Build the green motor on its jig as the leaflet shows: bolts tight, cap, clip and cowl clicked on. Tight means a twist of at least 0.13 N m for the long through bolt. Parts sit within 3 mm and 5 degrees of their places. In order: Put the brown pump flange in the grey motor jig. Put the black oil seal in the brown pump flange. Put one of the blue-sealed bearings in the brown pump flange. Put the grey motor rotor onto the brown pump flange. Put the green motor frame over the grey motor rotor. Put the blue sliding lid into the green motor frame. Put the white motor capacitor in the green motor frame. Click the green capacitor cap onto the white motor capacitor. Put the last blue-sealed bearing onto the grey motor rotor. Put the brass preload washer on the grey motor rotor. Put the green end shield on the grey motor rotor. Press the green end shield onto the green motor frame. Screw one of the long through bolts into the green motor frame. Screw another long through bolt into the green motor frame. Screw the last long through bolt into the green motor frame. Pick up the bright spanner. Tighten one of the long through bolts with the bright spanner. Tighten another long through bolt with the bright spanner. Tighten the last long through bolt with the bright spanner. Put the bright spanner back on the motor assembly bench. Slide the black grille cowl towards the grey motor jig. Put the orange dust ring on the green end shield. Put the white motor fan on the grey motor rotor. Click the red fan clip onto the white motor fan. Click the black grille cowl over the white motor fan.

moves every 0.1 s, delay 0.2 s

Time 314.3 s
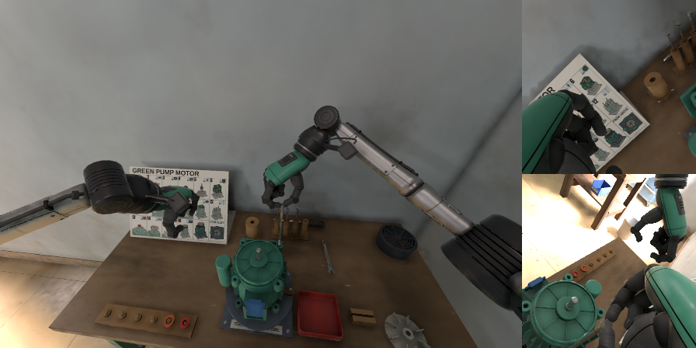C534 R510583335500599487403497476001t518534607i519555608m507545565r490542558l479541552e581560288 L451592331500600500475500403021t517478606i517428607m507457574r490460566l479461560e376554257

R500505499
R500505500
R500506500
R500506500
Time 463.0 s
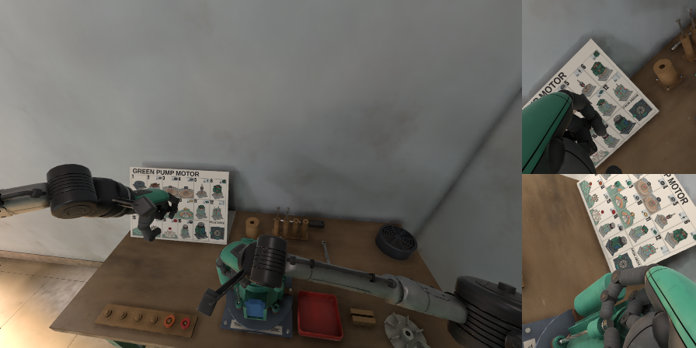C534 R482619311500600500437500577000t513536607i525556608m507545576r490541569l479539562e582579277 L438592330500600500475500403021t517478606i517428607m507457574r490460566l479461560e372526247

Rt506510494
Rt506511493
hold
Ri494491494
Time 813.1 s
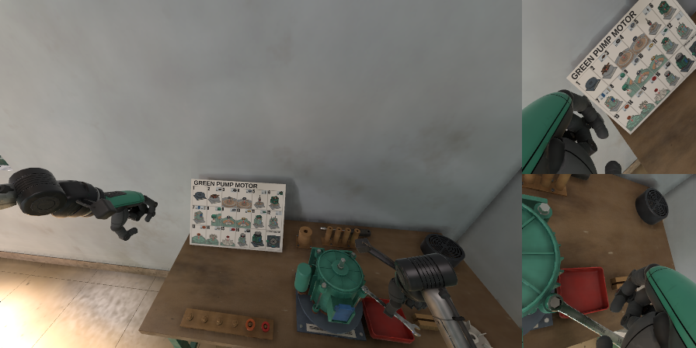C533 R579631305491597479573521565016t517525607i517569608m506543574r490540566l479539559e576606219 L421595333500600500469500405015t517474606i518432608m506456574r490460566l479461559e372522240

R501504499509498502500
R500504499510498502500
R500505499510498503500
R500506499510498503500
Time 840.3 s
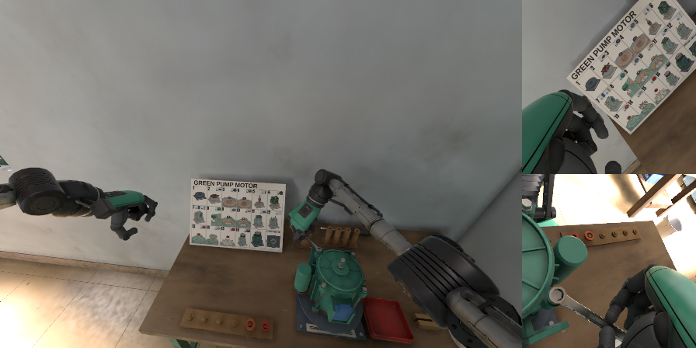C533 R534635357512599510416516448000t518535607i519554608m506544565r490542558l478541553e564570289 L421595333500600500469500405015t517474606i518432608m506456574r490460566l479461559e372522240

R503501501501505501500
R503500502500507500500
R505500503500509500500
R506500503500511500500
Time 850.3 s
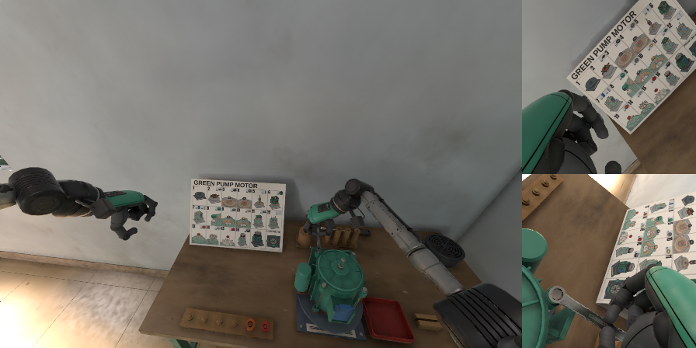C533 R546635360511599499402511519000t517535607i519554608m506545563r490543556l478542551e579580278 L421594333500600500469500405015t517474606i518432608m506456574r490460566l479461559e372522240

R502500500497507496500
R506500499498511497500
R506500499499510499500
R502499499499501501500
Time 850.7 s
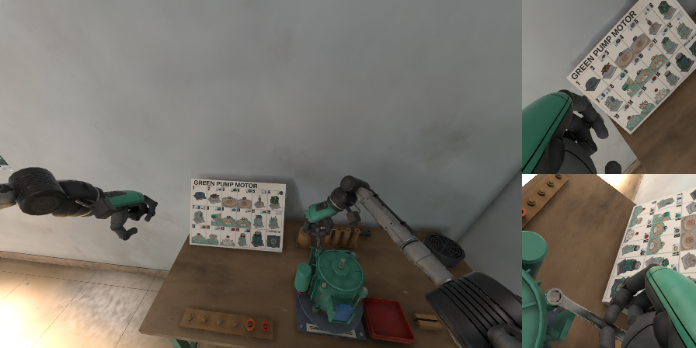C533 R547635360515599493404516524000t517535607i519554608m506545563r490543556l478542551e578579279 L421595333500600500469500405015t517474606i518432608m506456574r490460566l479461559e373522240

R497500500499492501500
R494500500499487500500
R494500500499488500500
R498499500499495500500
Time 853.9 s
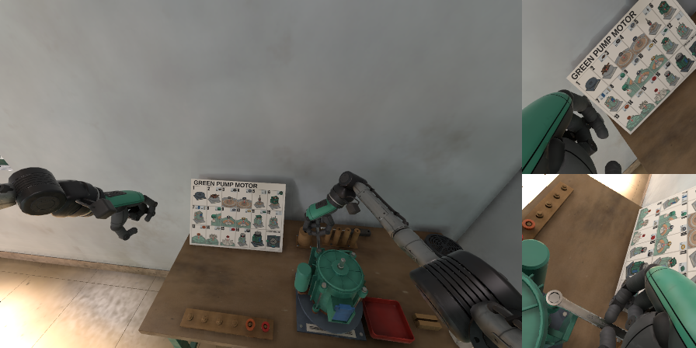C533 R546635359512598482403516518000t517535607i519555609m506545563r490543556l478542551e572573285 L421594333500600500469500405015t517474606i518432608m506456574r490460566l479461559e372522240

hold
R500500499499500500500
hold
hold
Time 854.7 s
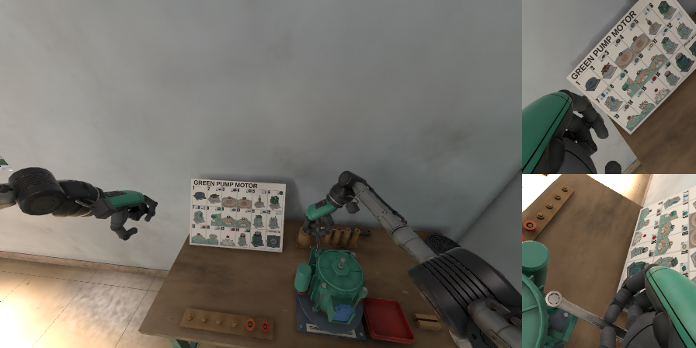C533 R546635359512597481403516518000t517535607i519555609m506545563r490543556l478542551e571573286 L421595333500600500469500405015t517474606i518432608m506456574r490460566l479461559e372522240

R500500499499500500500
hold
R500499499
hold
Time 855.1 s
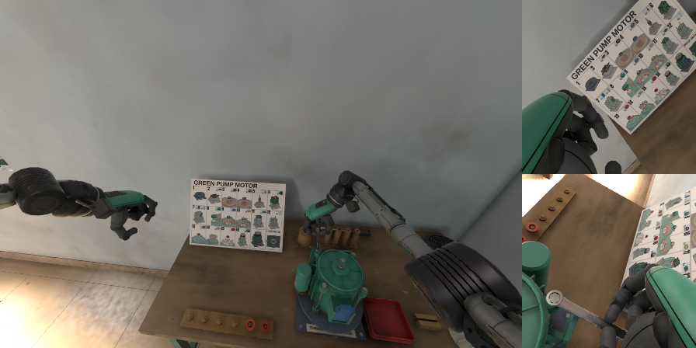C533 R546635359512597479403516517000t517535607i519555609m506545563r490543556l478542551e570571287 L421595333500600500469500405015t517474606i518432608m506456574r490460566l479461559e372522240

R500499499500502500500
R500499500500504500500
R500500500500504500500
hold
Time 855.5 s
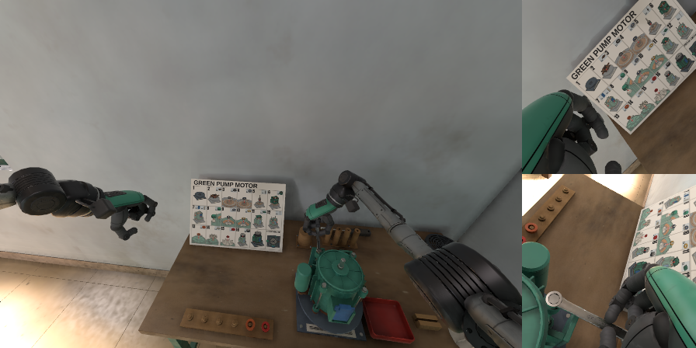C533 R546635359512597478403516519000t517535607i519555609m506545563r490543556l478542551e571571287 L421595333500600500469500405015t517474606i518432608m506456574r490460566l479461559e372522240

hold
hold
R501499500500502500500
R501499500500504500500t502506497
hold
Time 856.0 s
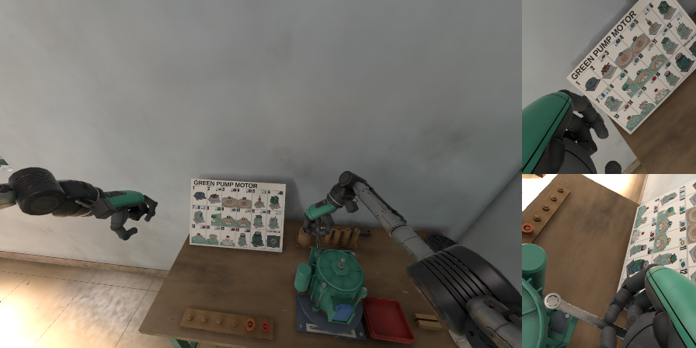C533 R546635359511597478404516522000t516535607i519554609m506545563r490543556l478542551e571572287 L421595333500600500469500405015t517474606i518432608m506456574r490460566l479461559e372522240

hold
hold
hold
hold
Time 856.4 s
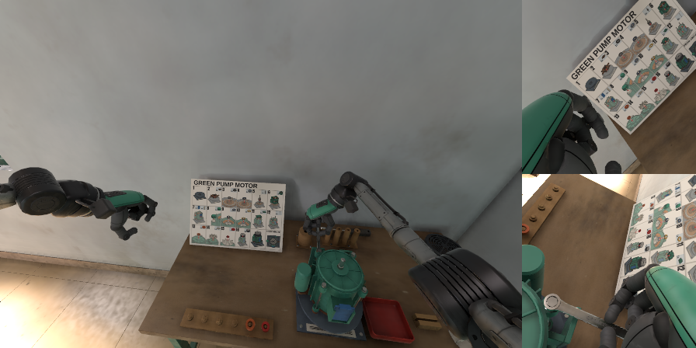C533 R547635359510597478404516525000t517535607i519554609m506545563r490543556l478542551e572573286 L421594333500600500469500405015t517474606i518432608m506456574r490460566l479461559e372522240

R499502500
R500504500501499500500
R500505499500498500500
R500505499500498500500
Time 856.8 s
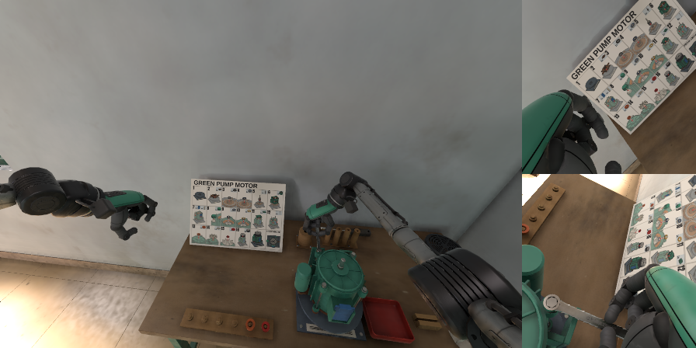C533 R546636359510597478404516524000t517535607i519554609m506545563r490543556l478542551e571573286 L421594333500600500469500405015t517474606i518432608m506456574r490460566l479461559e372522240

R500504499
R500504499
R500503500
R500503500
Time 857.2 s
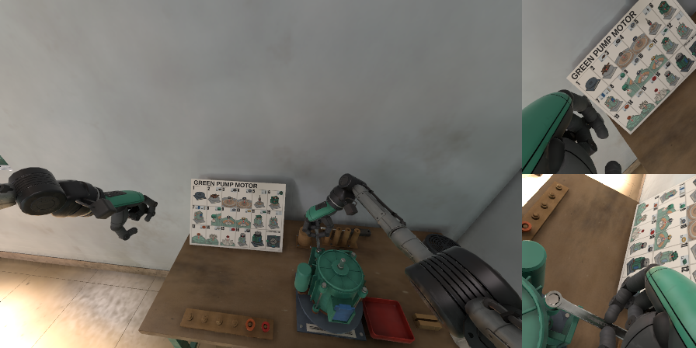C533 R546638359511597478404516522000t517535607i519554609m506545563r490543556l478542551e571572286 L421595333500600500469500405015t517474606i518432608m506456574r490460566l479461559e372522240

hold
R500502501
hold
hold
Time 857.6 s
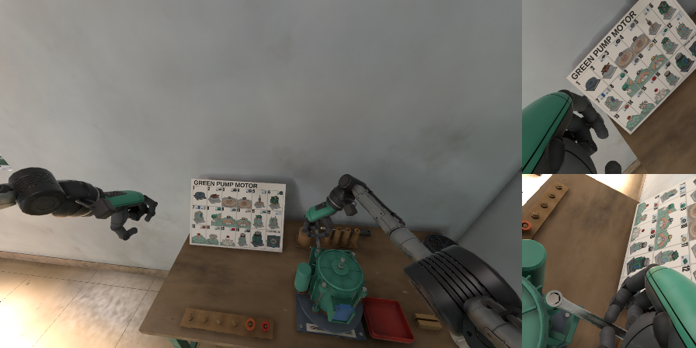C533 R546638359511597478404516522000t517535607i519554609m506545563r490543556l478542551e570572287 L421594333500600500469500405015t517474606i518432608m506456574r490460566l479461559e372522240

hold
R501500500502500500500
R501498500504499499500
R501496500507499499500
R501494500509499498500
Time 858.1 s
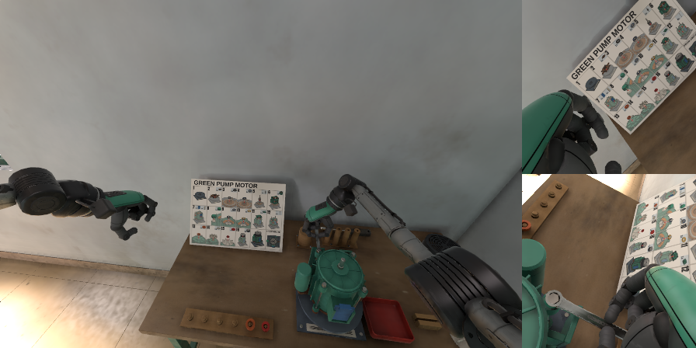C533 R546638359511597480404516522000t518535607i519554609m506545563r490543556l478542551e570573287 L421594333500600500469500405015t517474606i518432608m506456574r490460566l479461559e372522240

R501492500510499498500
R500492499510499498500
R500493499509499498500e515507487
R500494499508499499500
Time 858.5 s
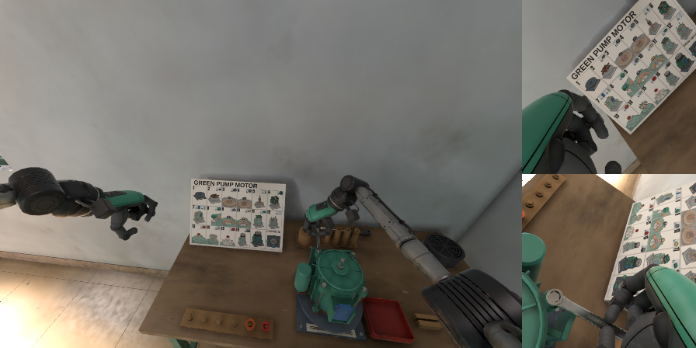C533 R546635360514599494404515523000t518535607i519554608m506545563r490543556l478542551e578579280 L421594333500600500469500405015t517474606i518432608m506456574r490460566l479461559e372522240

R500496500505500500500
hold
hold
R501501501497500501500
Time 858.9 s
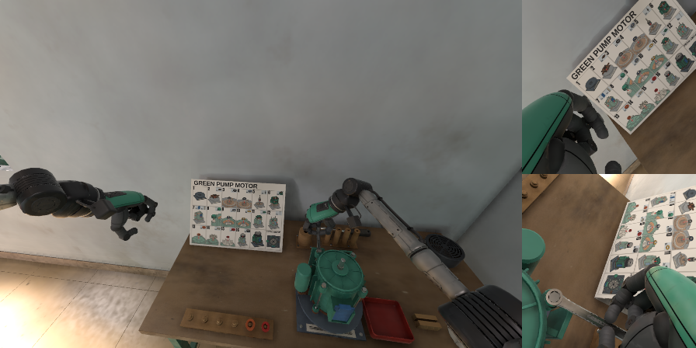C533 R546634360515599501404515524000t518535607i519554609m506545563r490543556l478542551e581581276 L421595333500600500469500405015t517474606i518432608m506456574r490460566l479461559e372522240

R501503501494500503500
R500505501492500505500
R500506501491500505500
R500506501490500505500
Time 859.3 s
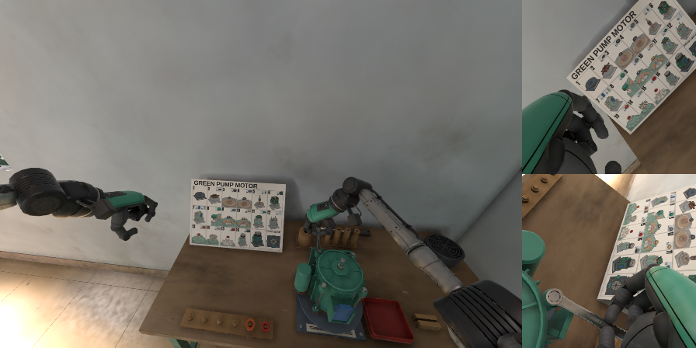C533 R547635360513599496404513523000t518535607i519554609m506545563r490543556l478542551e580580278 L421595333500600500469500405015t517474606i518432608m506456574r490460566l479461559e372522240

R500505500491500505500
R500504500494500504500
R500503500496500502500
hold
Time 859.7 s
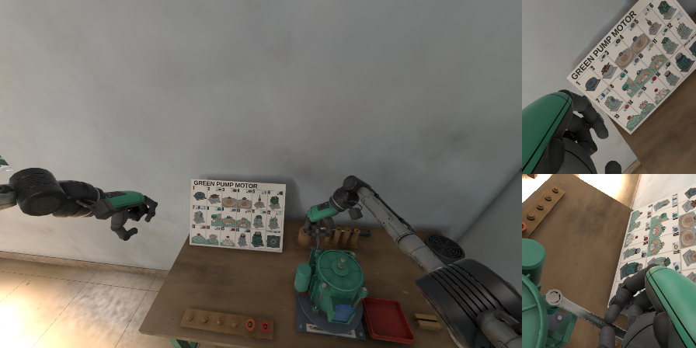C533 R546637359505598483403509522000t518535607i519555609m506545563r490543556l478542551e573574285 L421595333500600500469500405015t517474606i518432608m506456574r490460566l479461559e372522240

hold
hold
Rt500503498i500497498
Rt499500500i500499500
Rt500499500i500501500
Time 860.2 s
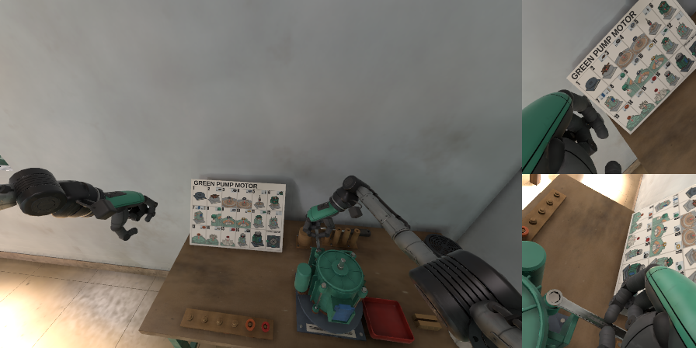C533 R546638359505598481403509522000t518535607i519555609m506545563r490543556l478542551e572573286 L421595333500600500469500405015t517474606i518432608m506456574r490460566l479461559e372522240

Rt500498500i500502500
Rt500497500i500503500
Rt500497500i500503500
Rt500493501i499509499m500499504r500499502l501499503
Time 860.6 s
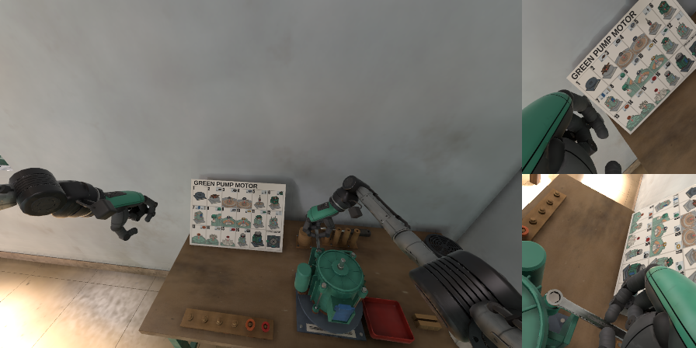C533 R546638359505598481403509522002t517533607i519556609m506545563r490543556l478542551e572573286 L421595333500600500469500405015t517474606i518432608m506456574r490460566l479461559e372522240

Rt500496500m500499506r500497504l500499503
Rt500499499i499505499m500500506r500498506l501498506
Rm500500506r500499504
Rt500501500m500500505l500500503
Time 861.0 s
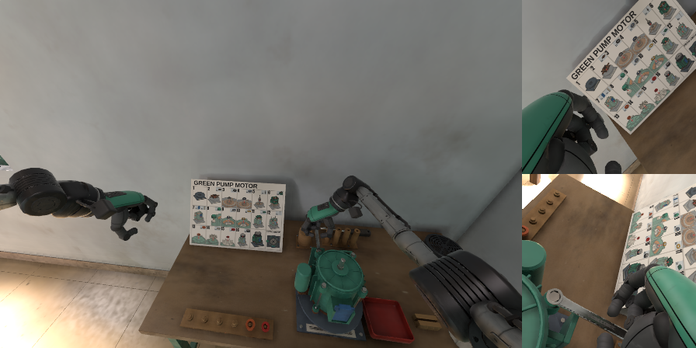C533 R546638359505598481403509522012t517528607i518565608m506544567r490541559l478540554e572573286 L421595333500600500469500405015t517474606i518432608m506456574r490460566l479461559e372522240

Rm500500504r500500502l500500502
Rr500500502
Rr500500502
Rr500500502l501500501
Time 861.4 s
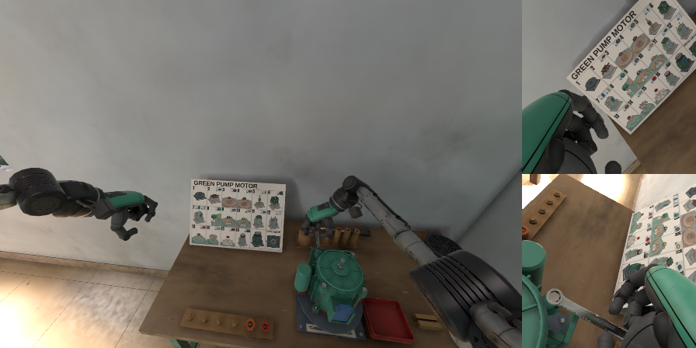C533 R546638359505598481403509522011t517529607i518565608m506544573r490540564l478539558e572573286 L421595333500600500469500405015t517474606i518432608m506456574r490460566l479461559e372522240

R500500499t500503500i500497500
R500500498t500505500i500495500l500500501
hold
R500500498i500495500
Rt500502500i501495500
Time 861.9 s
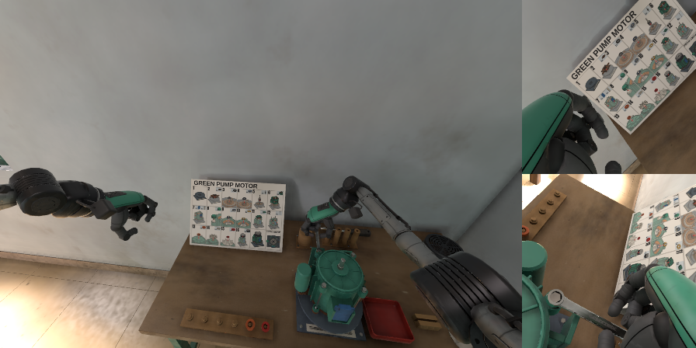C533 R546638359505598481403509522005t517533607i518561608m506544574r490540566l479539560e573574285 L421595333500600500469500405015t517474606i518432608m506456574r490460566l479461559e372522240

Ri501495500
Rt500502500i500495500
Rt500497500i500495500
Rt500500498i500498498l500500499
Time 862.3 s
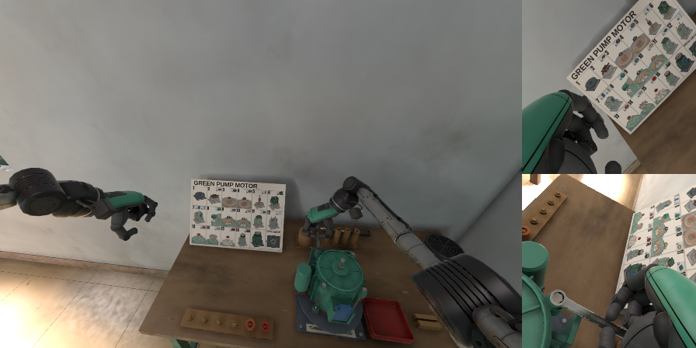C533 R546638359505598481403509522001t517534607i519556608m506544574r490540566l478539560e573574285 L421595333500600500469500405015t517474606i518432608m506456574r490460566l479461559e372522240

Rt501503497i501497497m500500498r500500497l501500497
Rt501504498m500500497
Rt501505499i501496498m500500497r500500497l501500497
Ri501495498m500500497r500500497l500500498
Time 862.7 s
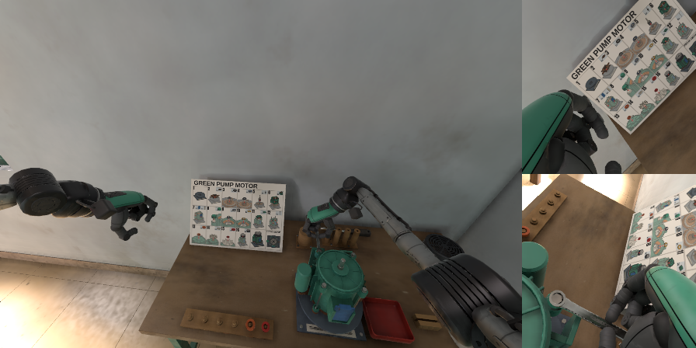C533 R546638359505598481403509522001t517534606i519555608m506544573r490540564l479539558e573574285 L421595333500600500469500405015t517474606i518432608m506456574r490460566l479461559e372522240

Rm500500497l500500498
Rm500500497r500500497l500501498
hold
Rm500500497r500501497l500501498
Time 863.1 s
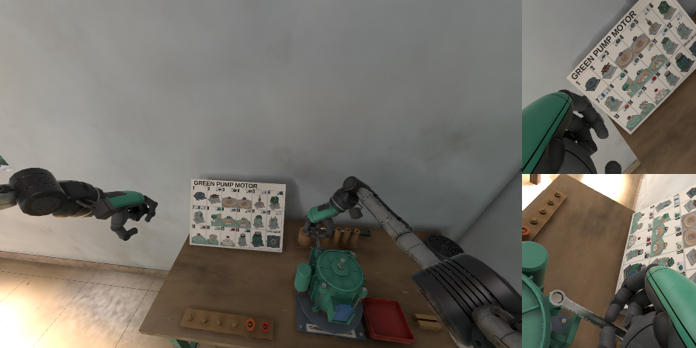C533 R546638359505598481403509522000t518535606i519555608m506544569r490540561l479539555e573574285 L421595333500600500469500405015t517474606i518432608m506456574r490460566l479461559e372522240

hold
R500500500t500504498m500500497l500501498
Rm500501497r499501498l500501498
R501498501503500500500
R501497501506500499500
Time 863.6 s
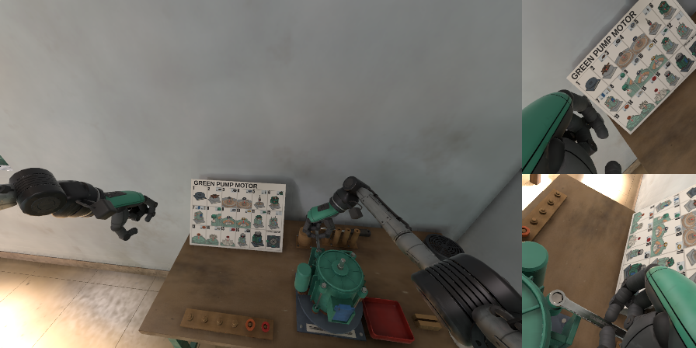C533 R546638359505598481403509522000t518535606i519555608m506544564r491541557l478541552e573574285 L421595333500600500469500405015t517474606i518432608m506456574r490460566l479461559e372522240

R501496500508500499500r500502499
R501495500507500499500
R501495500507500499500
R500496500506500499500
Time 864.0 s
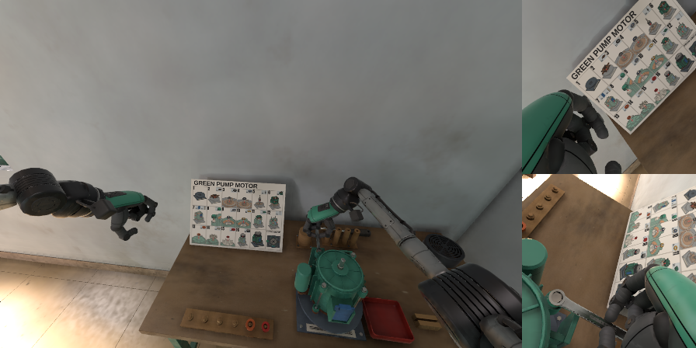C533 R546637359506599489403509522001t518534607i519555608m506545563r490543556l478542551e577578281 L421595333500600500469500405015t517474606i518432608m506456574r490460566l479461559e372522240

hold
R500499500501500500500
hold
hold
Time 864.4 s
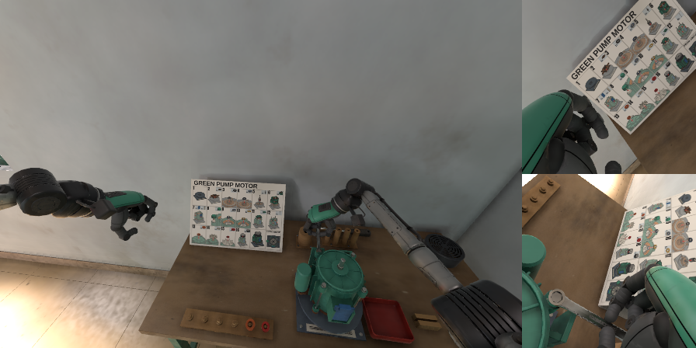C533 R546635359507600495403508523001t518534607i519555608m506545563r490543556l478542551e579580278 L421595333500600500469500405015t517474606i518432608m506456574r490460566l479461559e372522240

hold
R500500500498503500500
R500500500496506501500
R500500500495507499500
R500500500495507498500
